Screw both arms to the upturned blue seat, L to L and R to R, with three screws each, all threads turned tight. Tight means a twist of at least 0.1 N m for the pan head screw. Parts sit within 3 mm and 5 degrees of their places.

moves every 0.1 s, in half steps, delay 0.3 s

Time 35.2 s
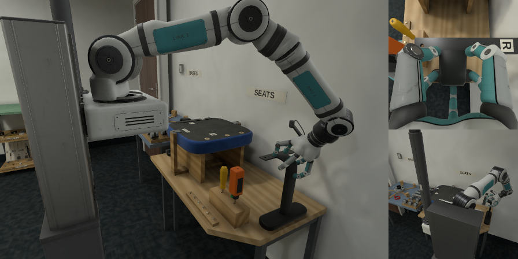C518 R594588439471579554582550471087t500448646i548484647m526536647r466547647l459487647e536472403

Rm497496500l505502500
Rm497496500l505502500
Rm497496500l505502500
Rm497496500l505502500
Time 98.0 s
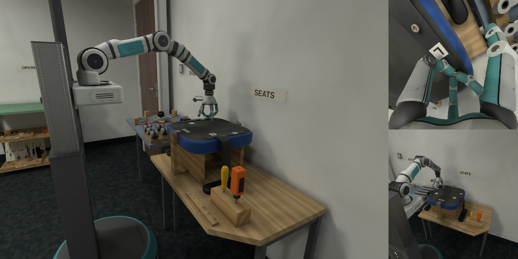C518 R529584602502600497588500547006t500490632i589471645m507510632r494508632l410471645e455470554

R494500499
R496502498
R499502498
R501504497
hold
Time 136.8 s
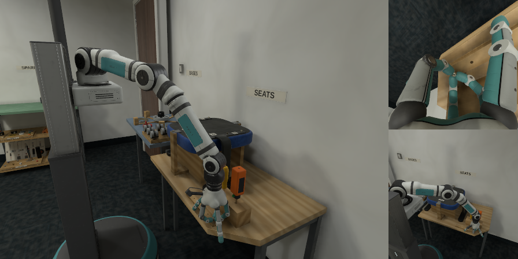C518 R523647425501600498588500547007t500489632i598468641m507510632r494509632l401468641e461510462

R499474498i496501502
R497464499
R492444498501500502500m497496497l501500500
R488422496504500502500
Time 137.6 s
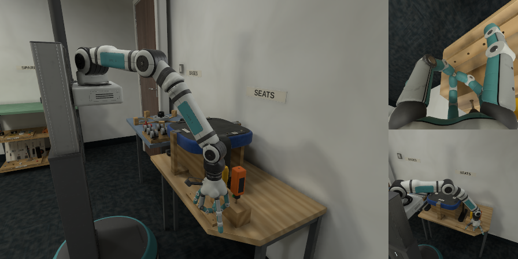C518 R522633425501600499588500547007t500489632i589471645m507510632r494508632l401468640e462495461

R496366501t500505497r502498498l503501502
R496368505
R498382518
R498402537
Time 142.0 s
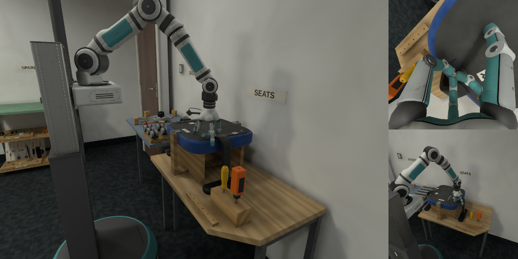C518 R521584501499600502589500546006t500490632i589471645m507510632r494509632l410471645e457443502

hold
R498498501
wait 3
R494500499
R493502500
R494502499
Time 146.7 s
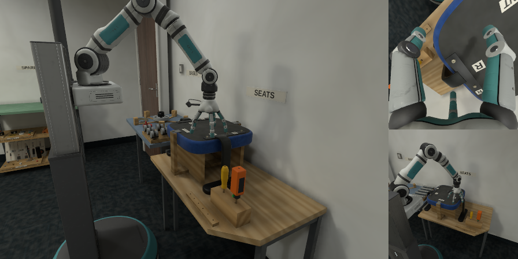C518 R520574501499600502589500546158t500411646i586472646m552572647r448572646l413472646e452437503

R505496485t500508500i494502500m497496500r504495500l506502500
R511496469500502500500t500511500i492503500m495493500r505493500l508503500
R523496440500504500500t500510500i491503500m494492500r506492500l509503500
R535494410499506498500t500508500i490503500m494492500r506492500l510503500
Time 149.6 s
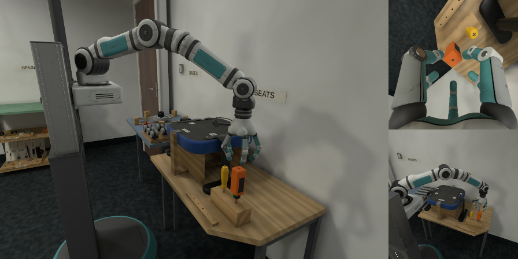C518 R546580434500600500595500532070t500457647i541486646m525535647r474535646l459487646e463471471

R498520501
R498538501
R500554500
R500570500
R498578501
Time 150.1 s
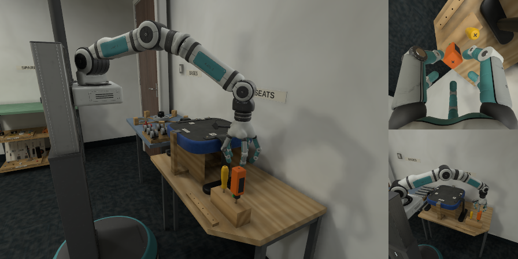C518 R546583434500600500595500532071t500457647i541486646m525535647r474535646l459487646e464472471

R496582501
R497582499
R498572501
R498552501
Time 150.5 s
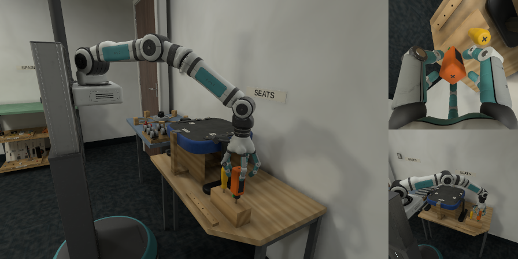C518 R547601434499600500595500532071t500457647i541486646m525535647r474535646l459487646e466487470

R498528501
hold
hold
hold
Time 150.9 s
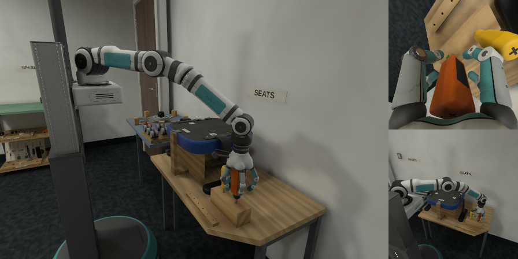C518 R547614434500600500595500532071t500457647i541486646m525535647r474535646l459487646e467499470

Rt500504500i497501500m498497500r502497500l503501500
Rt500505500i496502500m497496500r503496500l504501500
Rt500505500i496502500m497496500l504501500
Rt500505500i496501500m497496500r503496500l504501500
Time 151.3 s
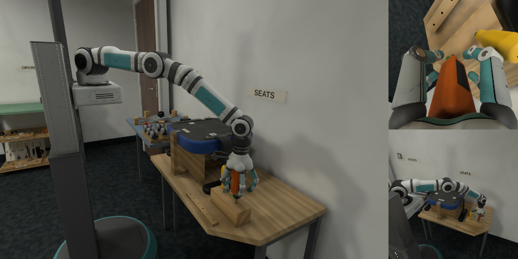C518 R547614434500600500595500532070t500457647i541486646m525535647r474535646l459487646e467499470

Rt500505500i496501500m497496500r503496500l504501500
Rt500505500i496501500m497496500r503496500l504501500
Rt500505500i496501500m497496500r503496500l504502500
Rt500505500i496501500m497496500r503496500l504502500
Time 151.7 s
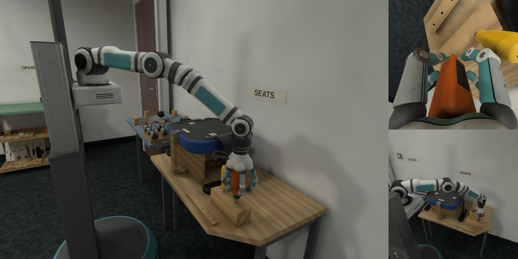C518 R547614434500600500595500532056t500465647i536488646m521529647r478530646l465488646e467499470

Rt500505500i496501500m497496500r503496500l504501500
Rt500500499i496501500m497496500r501499500l504501500
Rt500499500i496502500m497496500r499500500l504501500
Ri496502501m500500499l504501501
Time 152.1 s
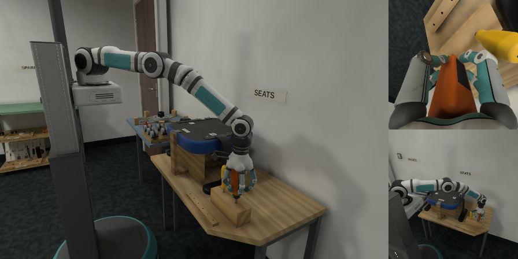C518 R547614434500600500595500532046t500470647i531490646m518525647r481526647l469490646e467499470

Ri496502500l501501500
Rt500506498i493502497m495493497r505493497l507503497
Rt500518492i477507487m484478487r516479488l524508487
Rt500528483i464511474m477467474r524468475l537511474
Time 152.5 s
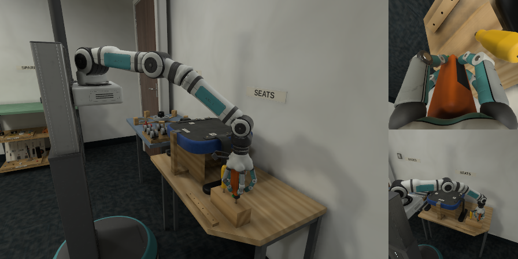C518 R547614434500600500595500532046t500469647i528491647m517524647r480526647l472491647e467499470

Rt500531481i460513470m476466470r525466471l540512470
Ri461513470r524467472l539512471
R497496499l538511472
Rl538510472
hold
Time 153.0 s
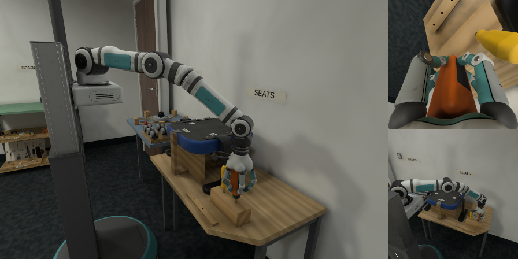C518 R547614434500600500595500532040t500472646i526492646m514521645r483524645l474493645e467499470

hold
R498486501
R497474502
R498454501
R498436501m478466470
R498420501
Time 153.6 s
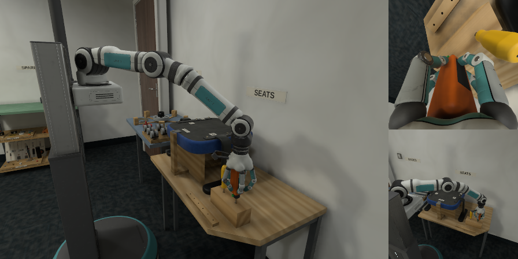C518 R547612434500600500595500532040t500472646i526492646m514521645r482523645l475493645e467497470

R496418501
R496430501
R497450499
R498472501
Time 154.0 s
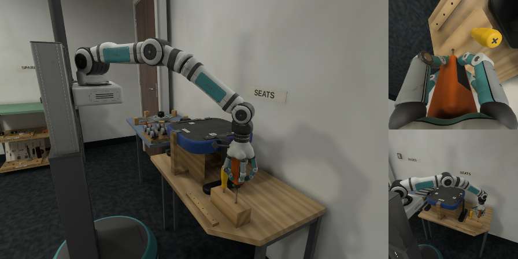C518 R547600434500600500595500532040t500472646i526492646m514521645r483523645l475493645e466487470

Ri461511470m479465470l538509472
hold
hold
R497480499
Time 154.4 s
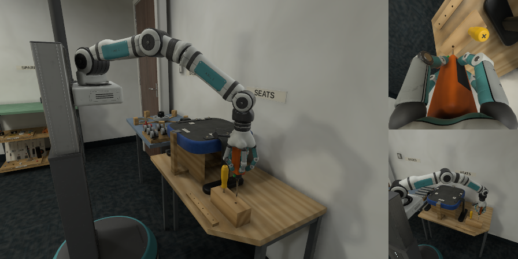C518 R547591434500600500595500532040t500472646i526492646m514521645r483523645l475493645e465479470

R497460499
R498428501
R497400502
R498376501
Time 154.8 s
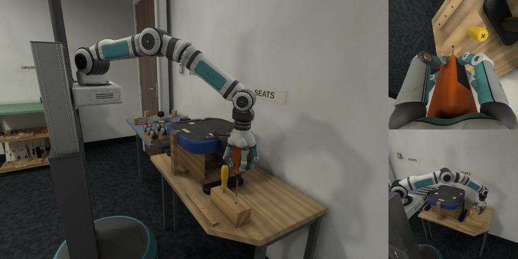C518 R547589434500600500595500532039t500471646i526491646m515521645r483523645l475492645e465478470

R498366501501500502500l538508473
R496362505
R493370514
R484392534
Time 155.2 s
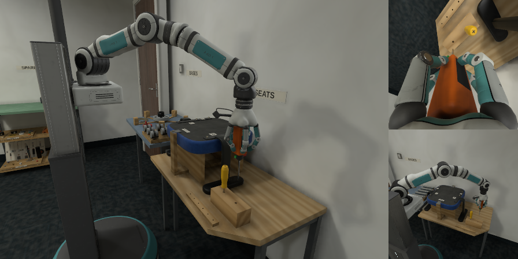C518 R547564434500600500595500532039t500471646i526491646m515521645r483523645l475492645e461462472

R475418557
R464448583
R456470605
R449488619i460512470m479465470r523468473
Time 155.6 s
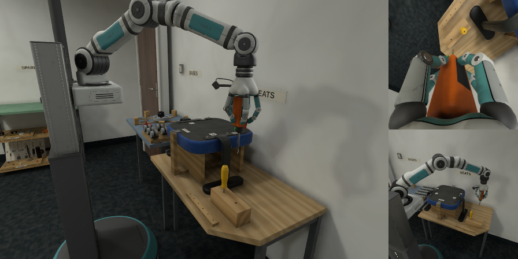C518 R544542441500600500595500532039t500471646i526491646m515521645r483523645l475492645e454447478

R446498626
R444502627
R446502626
R449504619
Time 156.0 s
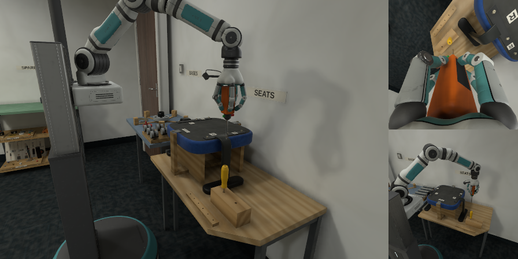C518 R535539465500600500595500532039t500471646i526491646m515521645r483523645l475492645e446433489

R453506607
R462516584
R471524562
R479528540
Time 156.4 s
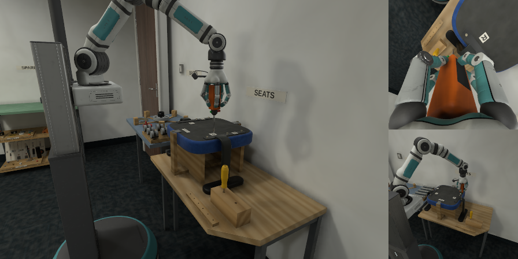C518 R524541491500600500595500532039t500471646i526491646m515521645r483523645l475492645e438425500

R485522524
R490512511t500531481m480465470r522468474l538507474
hold
R497496499
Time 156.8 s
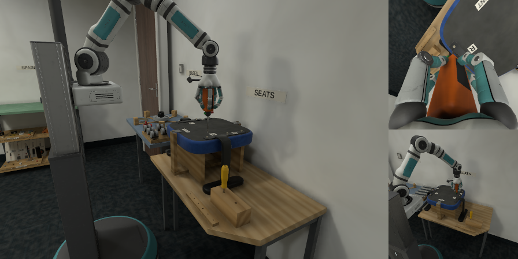C518 R520547501499600500595501532039t500471646i526491646m515521645r483523645l475492645e438424504

hold
hold
R499502498
R499508498
R500508500
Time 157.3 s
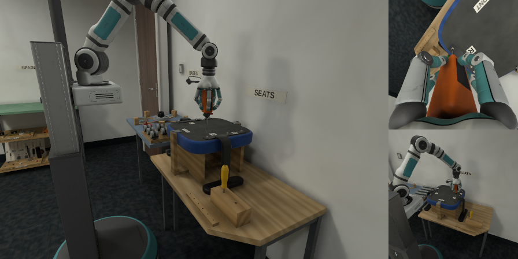C518 R520547502499600500595501532039t500471646i526491646m515521645r483523645l475492645e438424504

R500506500
R500504500
R499504498
R499506498i460512469r522469475l538507474
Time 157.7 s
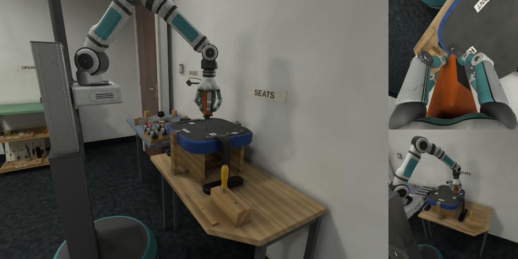C518 R520550502499600500595501532039t500471646i526491646m515521645r483523645l475492645e439425504

R497510499
R497514499
R497516499
R496518498i461512471
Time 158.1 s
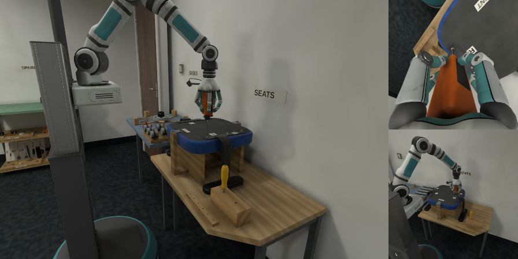C518 R520550502499600500595500532039t500471646i526491646m515521645r483523645l475492645e440425504

hold
R494518499i461513471m476467471r524468473l538512472
hold
R496518501
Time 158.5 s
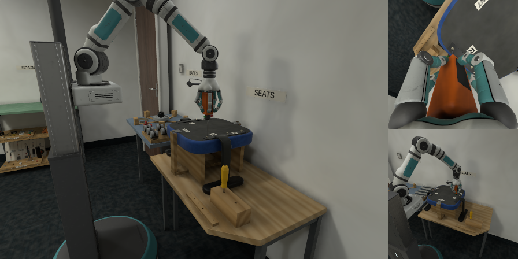C518 R520550501500600500595500532039t500471646i526491646m515520645r483523645l475492645e440426504

hold
hold
hold
hold
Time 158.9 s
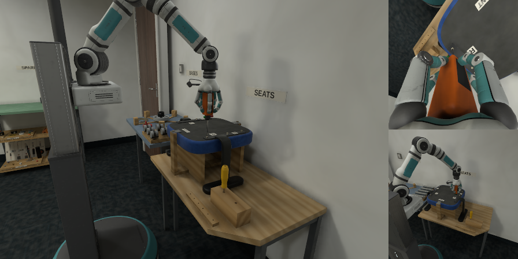C518 R520551502500600500595500532039t500472646i526492645m514521645r483523645l475493645e440426504

hold
hold
hold
hold
